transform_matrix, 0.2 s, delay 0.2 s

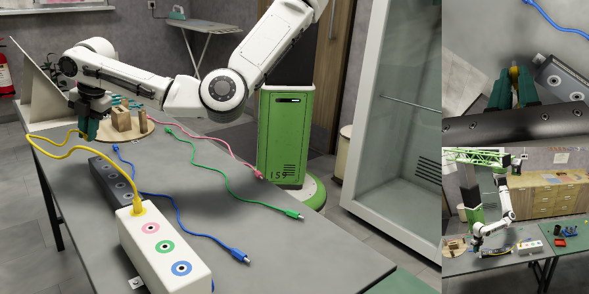R 396 -578 919, -11 -28 -95, 19 94 -29, 15. Base. Camera 1255 -166 1300, -90 -6 -43, -6 100 0
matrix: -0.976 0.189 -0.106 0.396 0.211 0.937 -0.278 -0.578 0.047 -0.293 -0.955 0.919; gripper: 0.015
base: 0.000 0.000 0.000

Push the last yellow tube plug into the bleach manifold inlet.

matrix: -0.902 0.427 0.072 0.426 0.386 0.869 -0.311 -0.546 -0.195 -0.252 -0.948 0.929; gripper: 0.000
